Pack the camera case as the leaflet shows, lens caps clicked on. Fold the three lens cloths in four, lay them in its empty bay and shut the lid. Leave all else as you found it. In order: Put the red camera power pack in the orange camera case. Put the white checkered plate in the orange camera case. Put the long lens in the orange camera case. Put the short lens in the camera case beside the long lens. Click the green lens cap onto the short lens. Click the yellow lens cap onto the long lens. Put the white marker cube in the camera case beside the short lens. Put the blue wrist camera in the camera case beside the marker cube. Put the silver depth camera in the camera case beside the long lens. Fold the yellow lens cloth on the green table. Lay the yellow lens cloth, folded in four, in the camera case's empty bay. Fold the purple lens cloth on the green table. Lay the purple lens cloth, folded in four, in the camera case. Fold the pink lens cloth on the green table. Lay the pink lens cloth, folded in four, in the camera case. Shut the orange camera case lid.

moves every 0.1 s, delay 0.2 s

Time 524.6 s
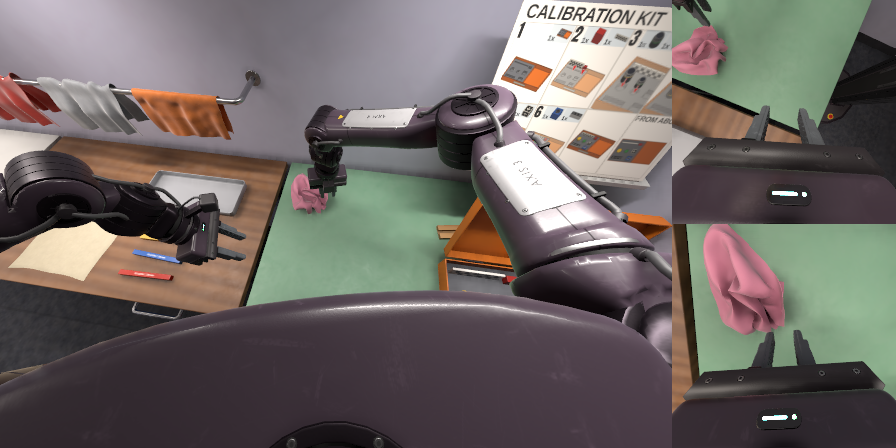C562 R492658362499599510599500515027e549556318 L444622299543590508517500401040e368548238 E494562

R500505501499500500494
R498511504
R498514505499500500500
R498513504498500500500
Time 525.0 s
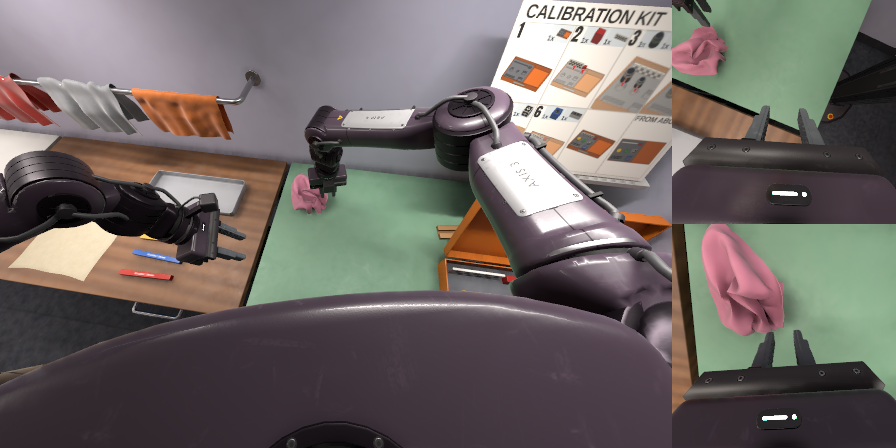C562 R492659363499600509599500514027e548557318 L444622300543590508517500401040e367548238 E494562

R500513502
R501515500499500500500
R501515500
R501514499499500500500
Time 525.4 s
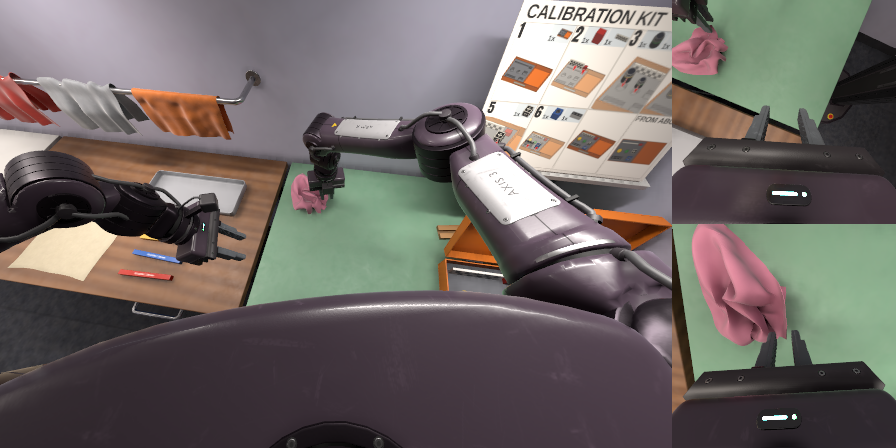C562 R491666365499600507599500515021e542561316 L445622299543590508517500401040e368548238 E494562

R501508499
hold
hold
R502499498
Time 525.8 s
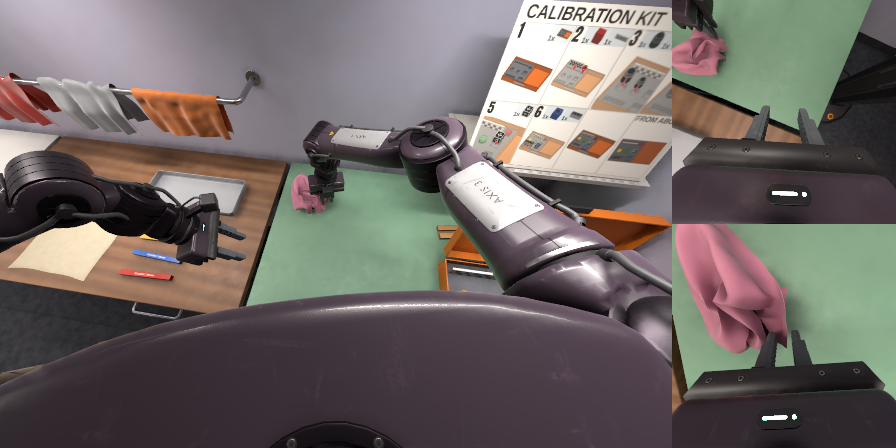C562 R491671366499600506599500515021e538566315 L445622299543590508517500401040e368548238 E494562

hold
hold
R501499499500500500479
hold
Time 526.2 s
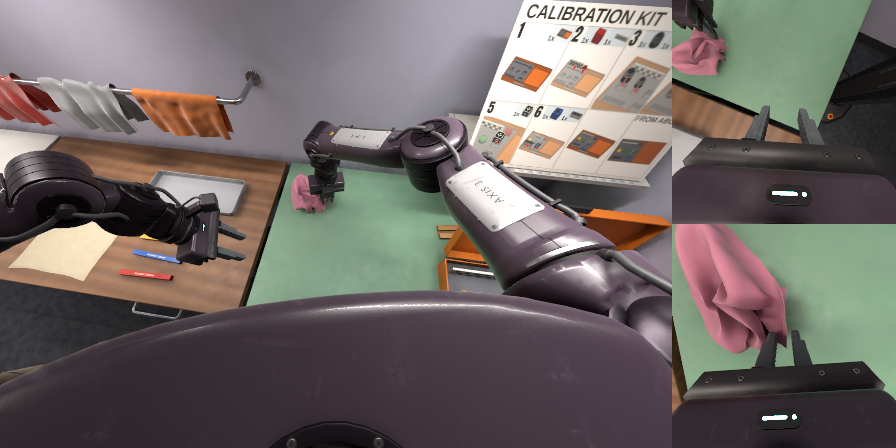C562 R491671366499600506599500515021e538566315 L445622299543590508517500401040e368548238 E494562

hold
hold
hold
hold
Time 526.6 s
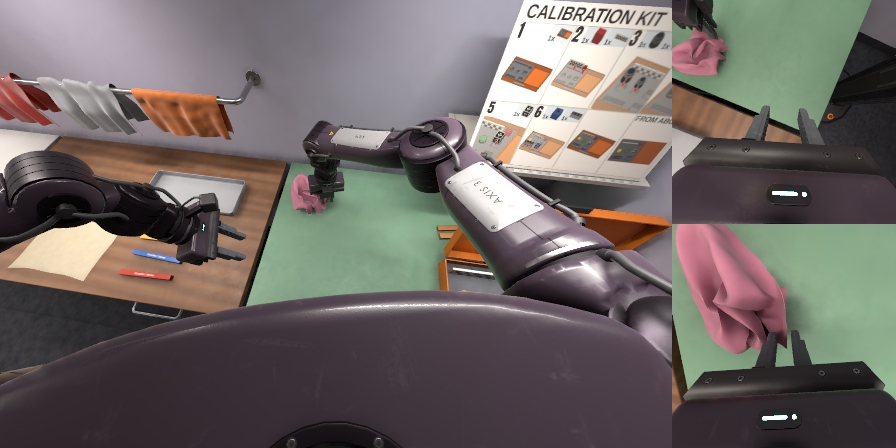C562 R491671366499600506599500515013e538566315 L445622299543590508517500401040e368548238 E494562

hold
hold
R502488496
R503477494
R504473494e513481506
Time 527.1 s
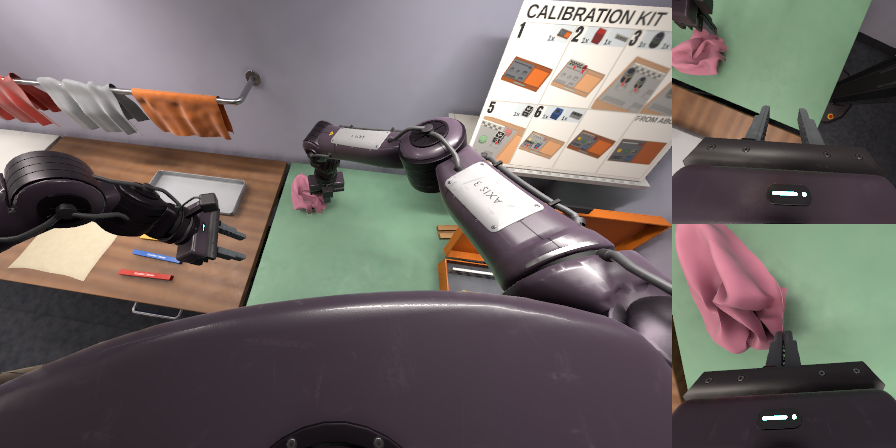C562 R491670365499600506599500515002e538566315 L445622299543590508517500401040e368548238 E494562

R504476494e509483504
R502485496
R501494498
hold
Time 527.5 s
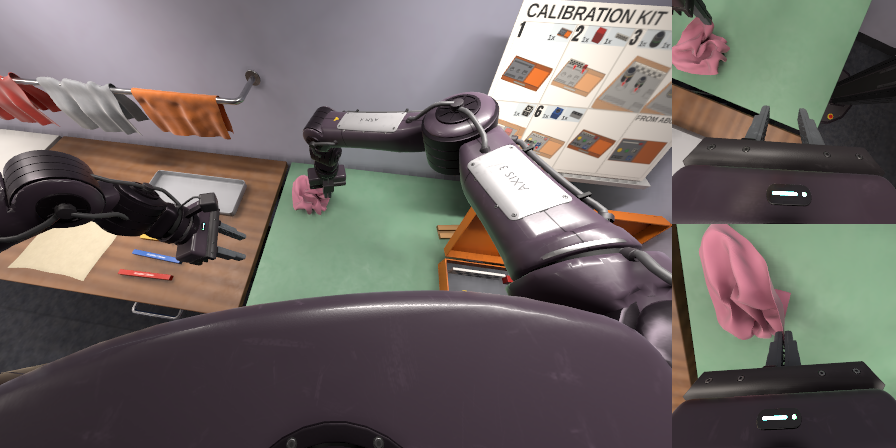C562 R492660364499600506599500515002e544558317 L444622299543590508517500401040e367548238 E494562

hold
hold
R503484496500498501500
R504469494500495501500 L502499500
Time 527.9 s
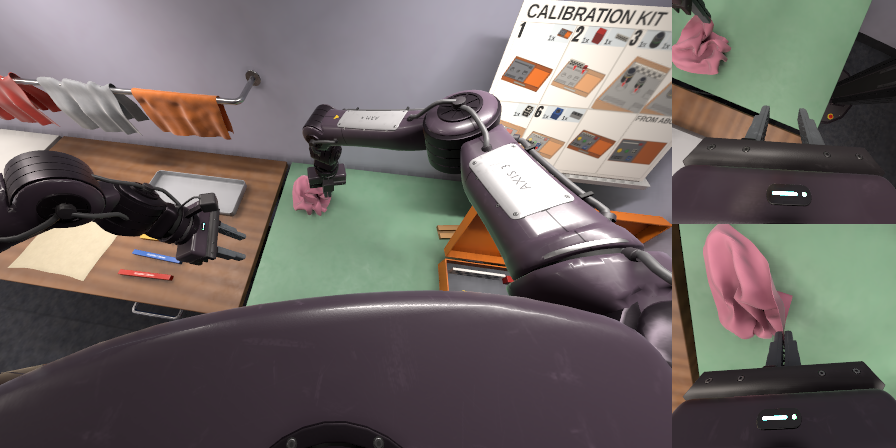C562 R492659363499600506599500515002e545558317 L444622299543590508517500401040e368548238 E494562

R505463494500495500500 L506501503502498496500
R505464493499495499500 L510504507503497491500
R505464493499494500500e508476500 L511505509503497489500
R504464494500494500500 L511505510503496489500
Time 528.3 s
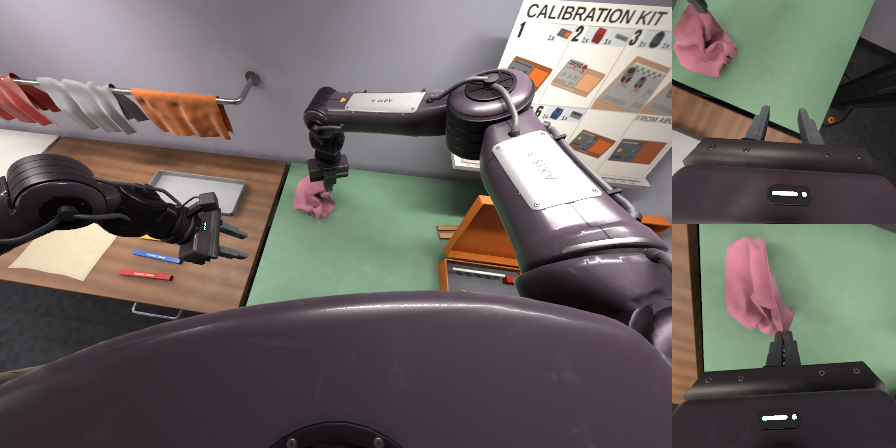C562 R493647361498600506598500521002e550551318 L446623301547588510519501402040e367548237 E494562

R505464494500495500500 L511504509503496489500
R506464492499494500500 L512504509504496489500
R509464487499492500500e510473496 L512504510504496489500
R511464480499491499500e512466493 L511504509504497489500
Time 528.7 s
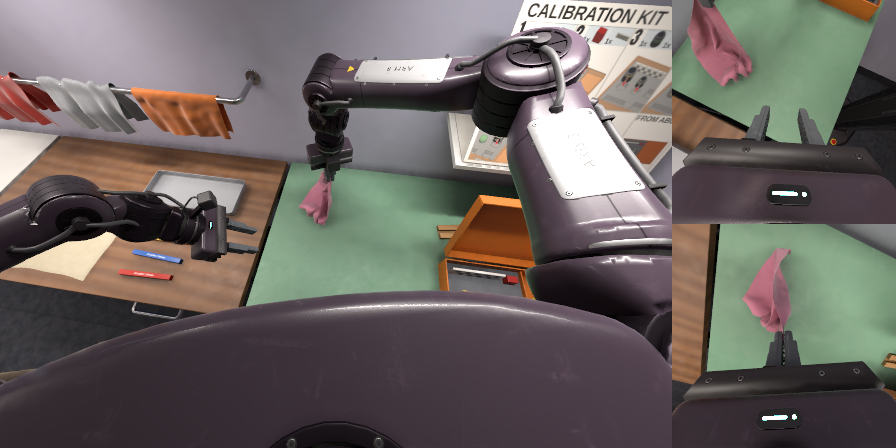C562 R494631359498600505596500529002e556541318 L451625305560578516524502403040e367549235 E494562

R513465477499490499500e513466491 L511504509504497489500
R513465477498489499500e513468489 L511504509503496489500
R513465478498489499500e511467487 L511504509503496489500
R512464478498490499500e511468485 L511504509504496489500
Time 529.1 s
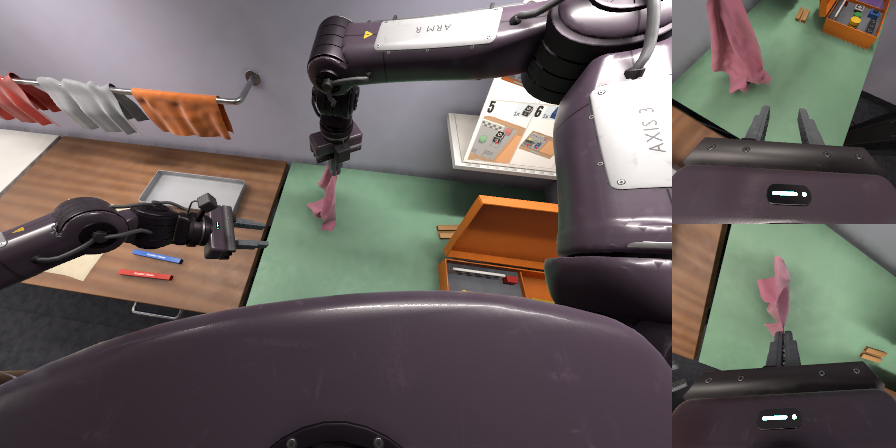C562 R499616351498600504591500542002e562527315 L455627310571566524529502404040e367551235 E494562

R512464478498490499500e510467482 L511504509504496489500
R513465477498489499500e511471481 L510503509503496489500
R513465477499489500500e511472480 L510503509503496489500
R512467479499491500500e509473479 L510503509503497490500
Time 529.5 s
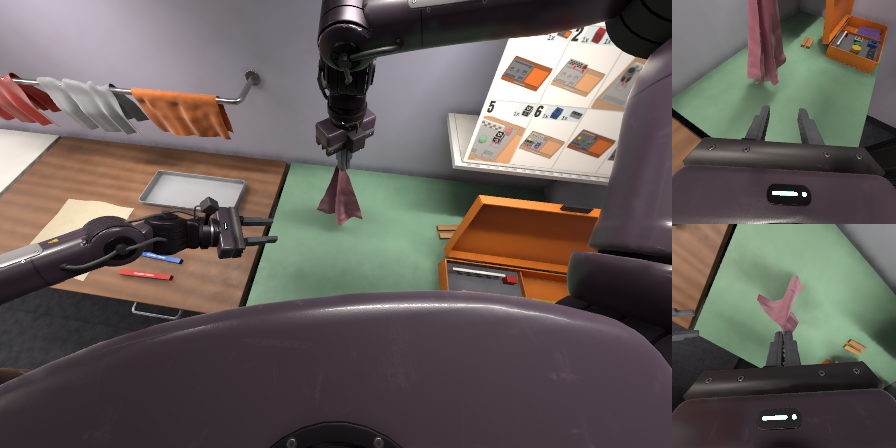C562 R504600342499600502583500556002e568513308 L460629315580552531535501406040e368552238 E494562

R508479487499494499500e503484487 L507502505502498494500
Re498496497 L502501501501499498500
hold
hold
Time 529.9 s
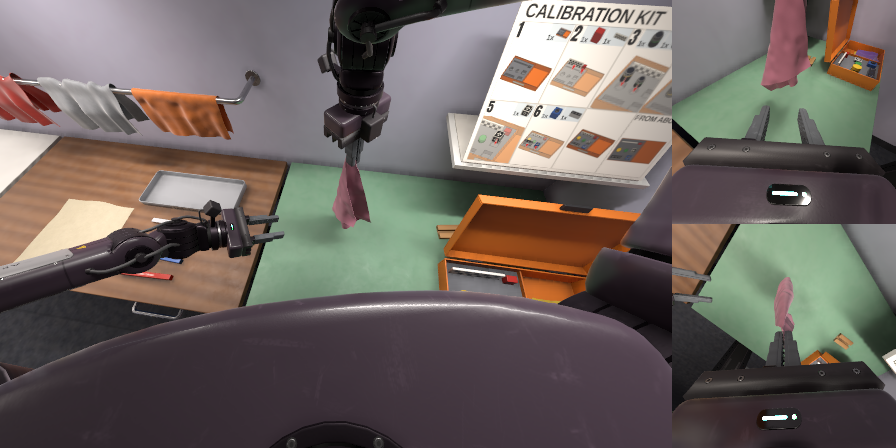C562 R507589335500600500576500566002e573502300 L462630318584541535539500408040e368555243 E494562

hold
hold
hold
hold
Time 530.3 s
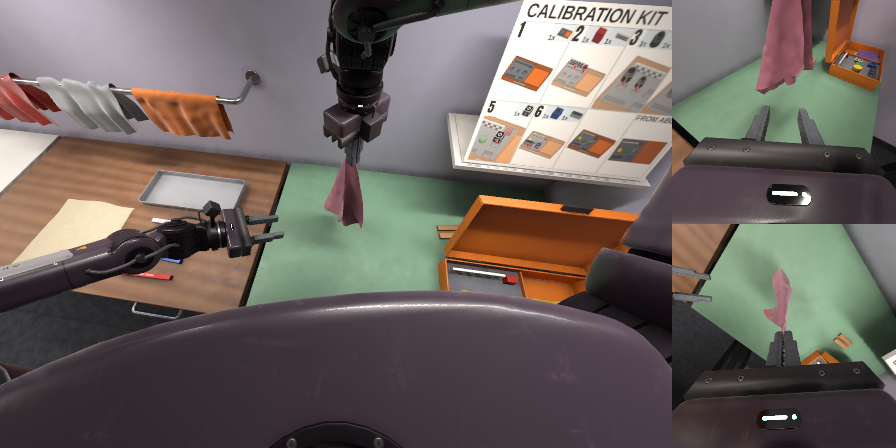C562 R507589335500600500576500565002e573502300 L462631318584541536539500408040e368555242 E494562

L501499499
hold
hold
hold
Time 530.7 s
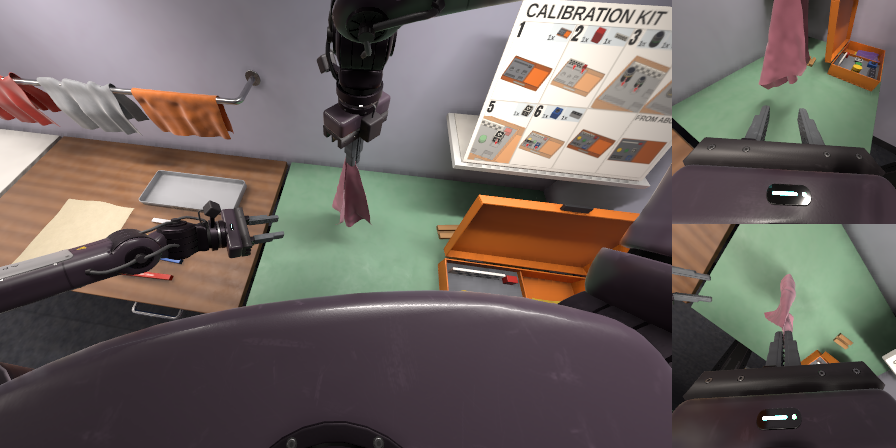C562 R507589335500600500576500565002e572502300 L462630318584541536539500408040e368555242 E494562

hold
hold
L502499500
hold
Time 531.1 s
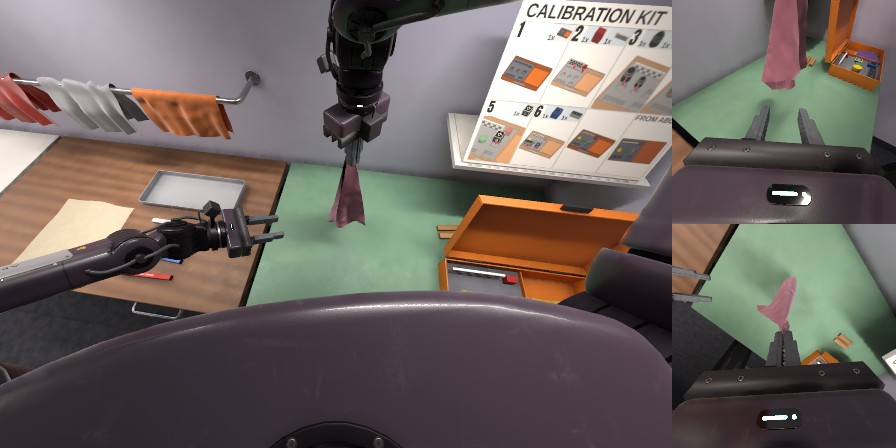C562 R507589335500600500576500565002e572502300 L462630318584541536539500408040e368555242 E494562

hold
hold
hold
hold
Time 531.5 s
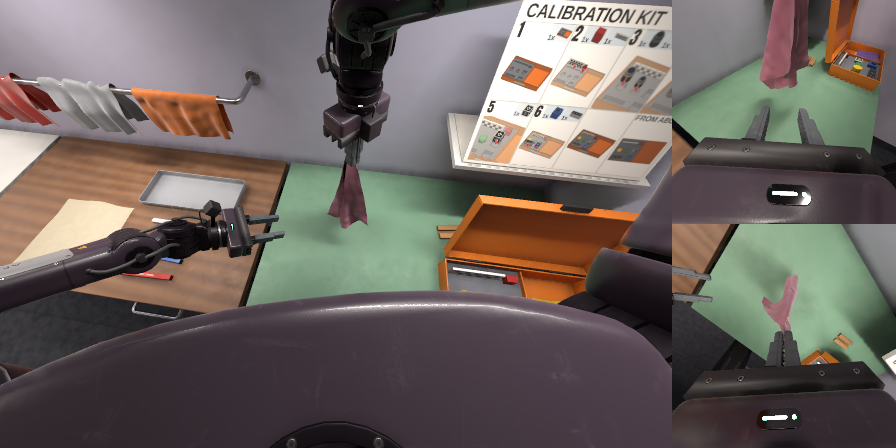C562 R507589335500600500576500565002e572502300 L463630318584541536539500408040e368555243 E494562

hold
hold
hold
hold
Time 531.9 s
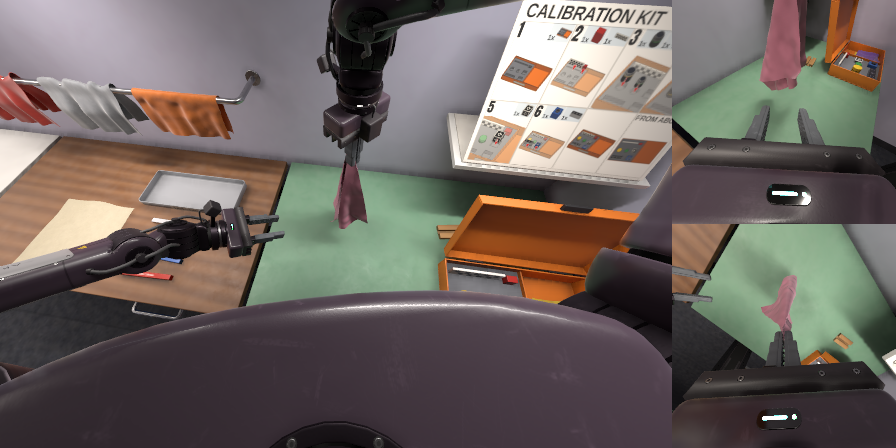C562 R507589335500600500576500565002e572502300 L463630318584541536539500408040e368555243 E494562

hold
hold
hold
hold
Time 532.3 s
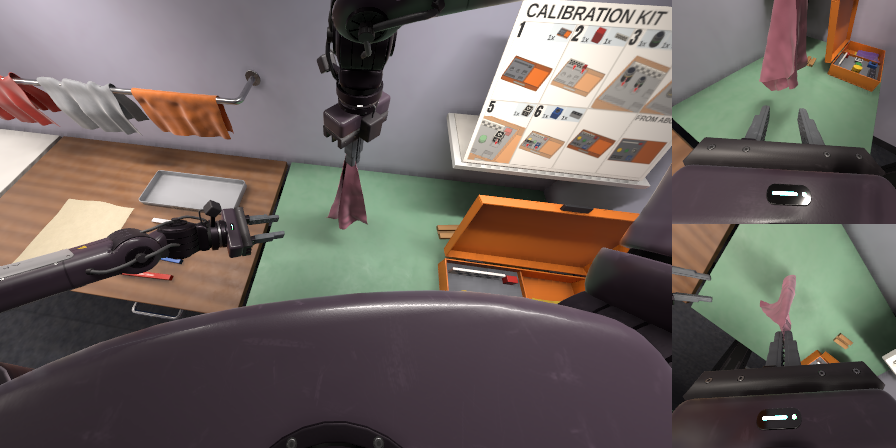C562 R507589335500600500576500565002e572502300 L463630318584541536539500408040e368555243 E494562

hold
hold
hold
hold
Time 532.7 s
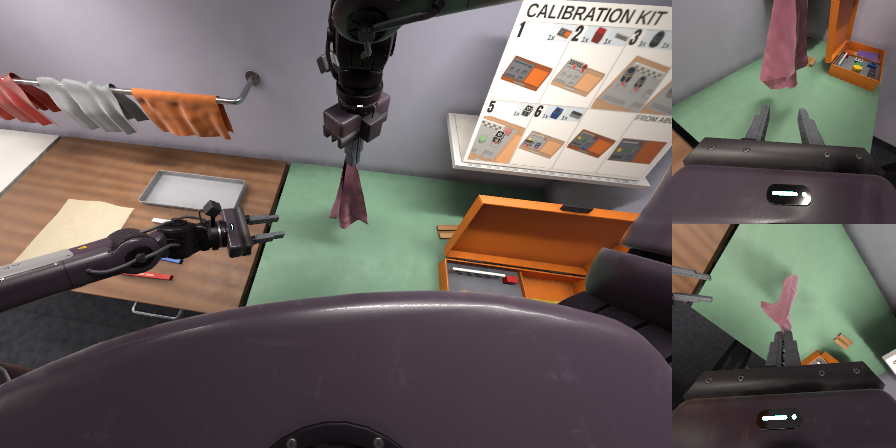C562 R507589335500600500576500565002e572502300 L463630318584541536539500408040e368555243 E494562

hold
hold
hold
hold
hold
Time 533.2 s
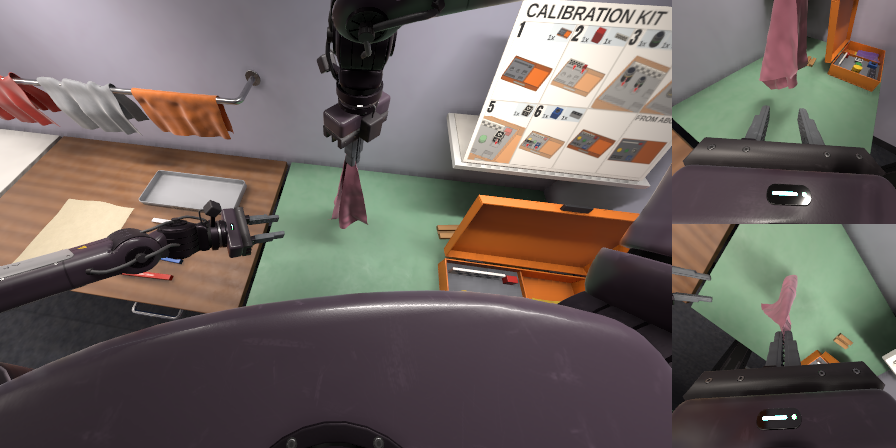C562 R507589335500600500576500565002e572502300 L463630318584541536539500408040e368555243 E494562

hold
hold
hold
hold
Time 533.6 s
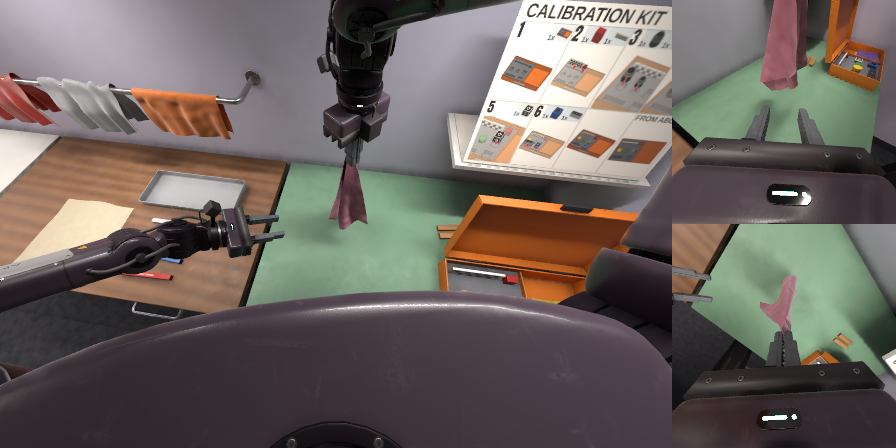C562 R507589335500600500576500565002e572502300 L463630318584541536539500408040e368555243 E494562

L503500500501501500500
L513501503504504501500
L524501506508507503500
L529502507510509503500
L529502507510510503500
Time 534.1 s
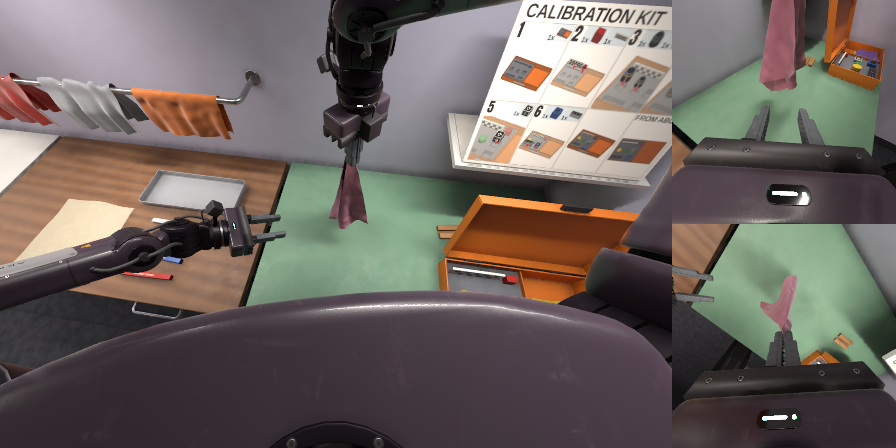C562 R507589335500600500576500565002e573502300 L465631319585540534536503407040e369556245 E494562

L528502507510510503500e511505532
L529502506510510503500
L529502506510509503500
L526502506509508503500
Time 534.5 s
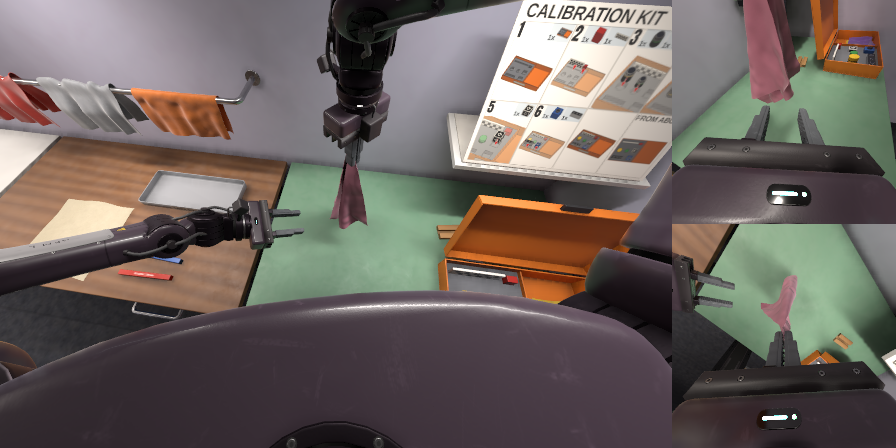C562 R507589335500600500576500565002e572502300 L477632322588539528522518404040e372559258 E494562

L516501503505505502500
L506500501502502501500
L501499499
hold
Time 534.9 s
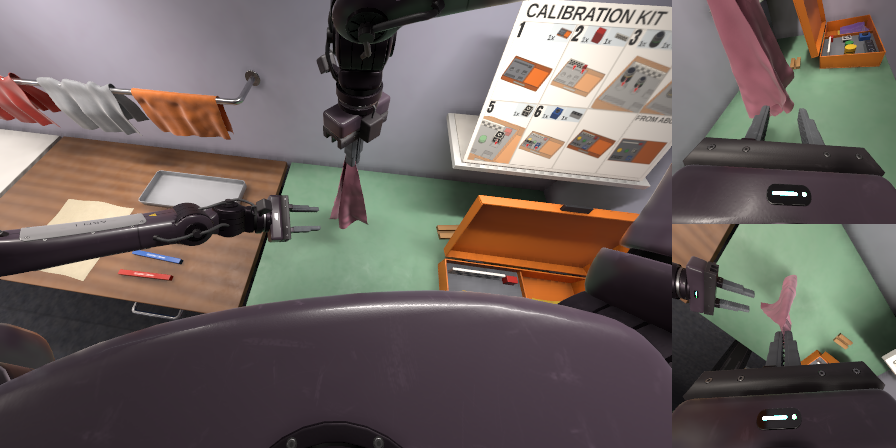C562 R507590335500600500576500565002e572502300 L487633325589540522510530405040e377561267 E494562

hold
hold
hold
hold
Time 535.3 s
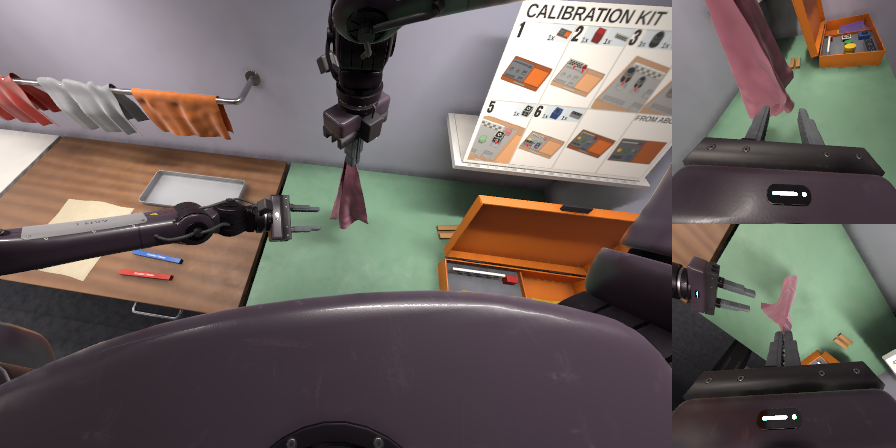C562 R507589335500600500576500565002e572502300 L487633325589540522509531405040e377561268 E494562

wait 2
L506501500500500500492
L511502501
L513503501
L512504502
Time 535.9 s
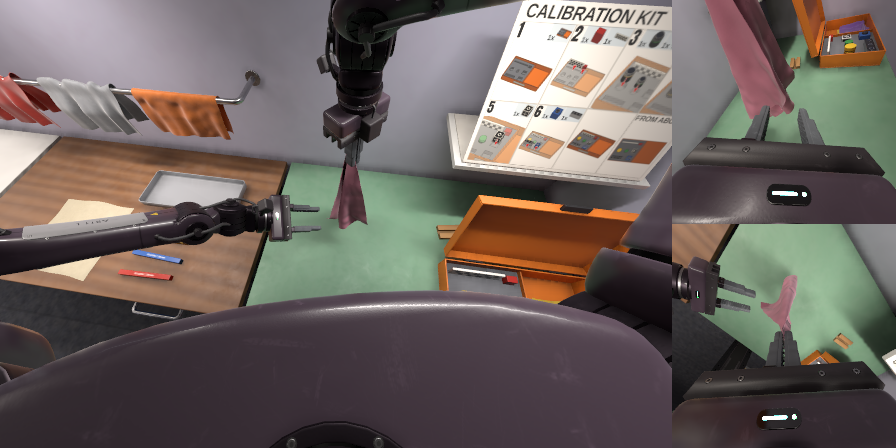C562 R507589335500600500576500565002e572502300 L488633325589540522509531405040e378562269 E494562

L513504502
L513504502500500500496
L513505503
L513505503
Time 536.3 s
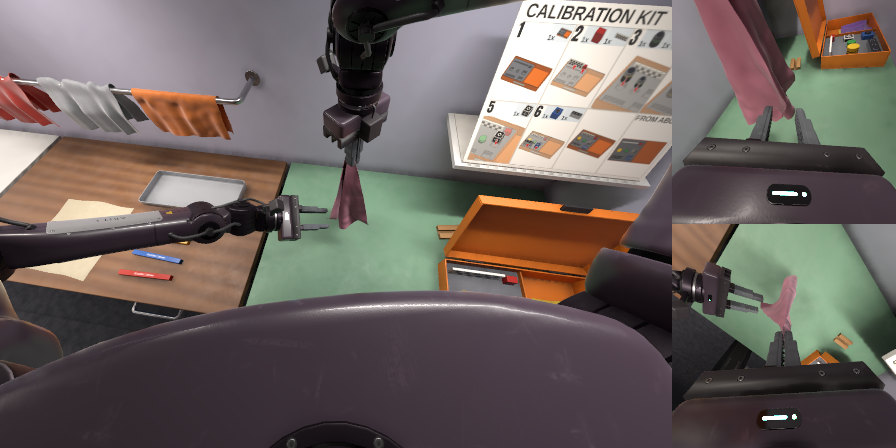C562 R507589335500600500576500565002e572502300 L493635326589540522509531405032e381564272 E494562

L509502501e507501509
hold
hold
hold
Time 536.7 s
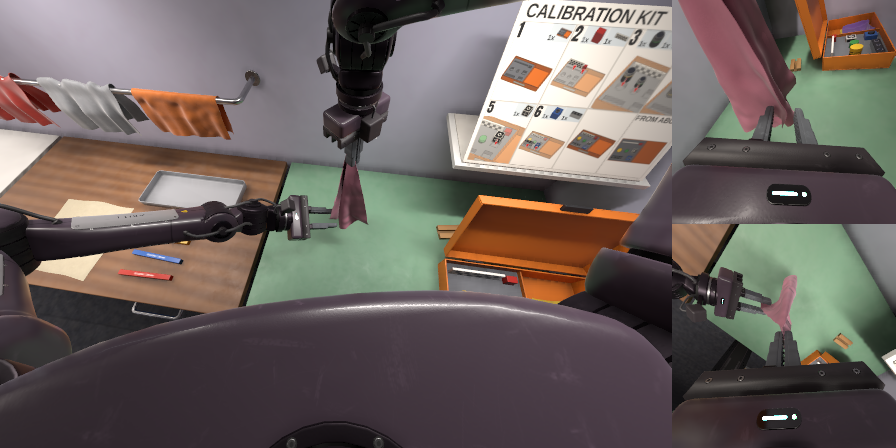C562 R507590335500600500576500565002e572502300 L498637328589540522509531405028e384566276 E494562

hold
L500500499
hold
L500500499
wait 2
L500499499500500500472
hold
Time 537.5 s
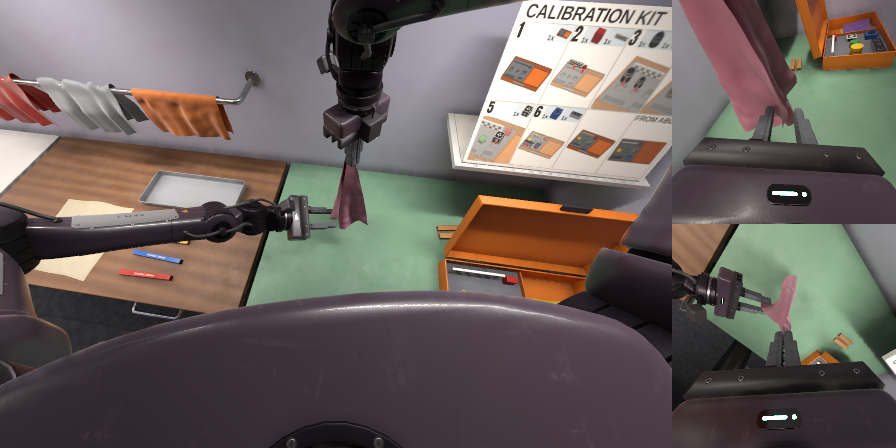C562 R507590335500600500576500565002e572502300 L498637328589540522509531405028e384566276 E494562

hold
hold
hold
hold
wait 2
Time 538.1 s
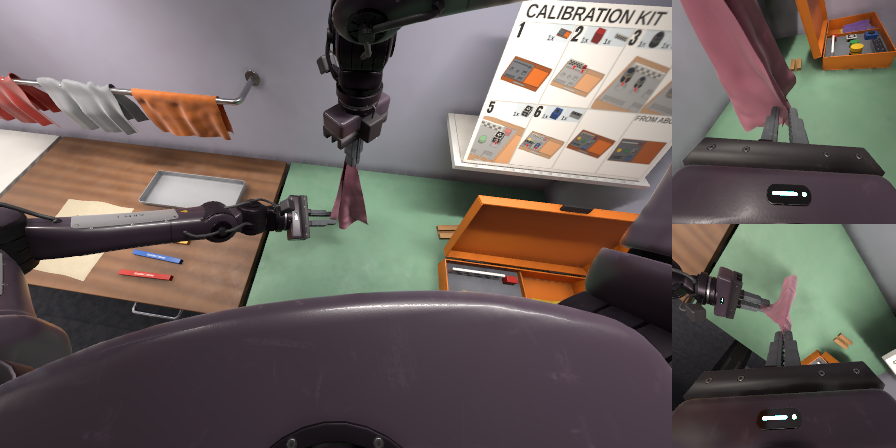C562 R507590335500600500576500565002e572502300 L498637328589540522509531405006e384566276 E494562

hold
hold
hold
hold
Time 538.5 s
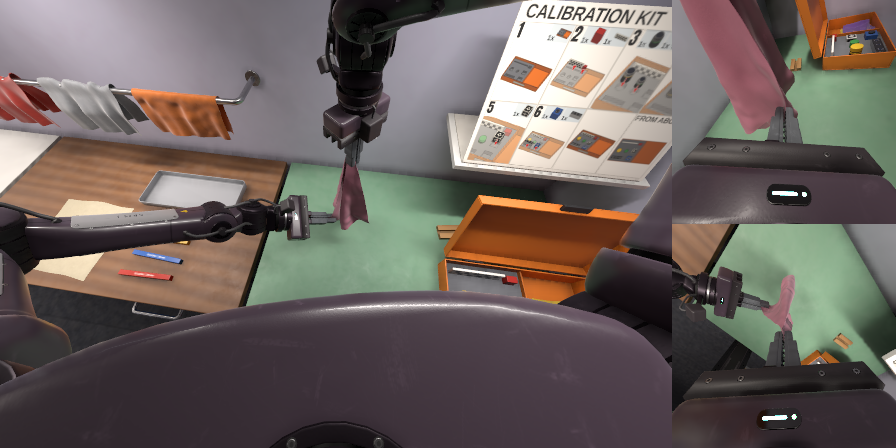C562 R507590335500600500576500565002e572502300 L498637328589540522509531405002e384566276 E494562

hold
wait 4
R502499493501498502500 L493495501500502506500
R502499488503497504500 L486490504500504511500
R503498486504496505500 L483488505500504513500
